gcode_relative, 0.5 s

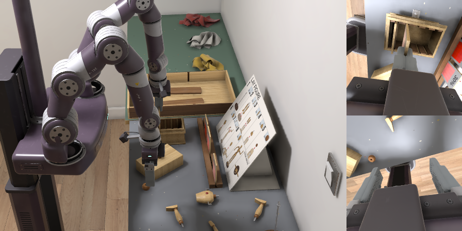R 325 -130 1005, 0 0 -100, 0 -100 0, 94. L 314 330 966, -2 10 -100, 99 12 -1, 4. Base. Camera 481 -1432 2114, -5 83 -56, 100 5 -2

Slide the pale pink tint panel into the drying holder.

T2 G91 G1 X0.4 Y-1.7 Z-8.7 A0.0 B0.0 C0.0 S0.0
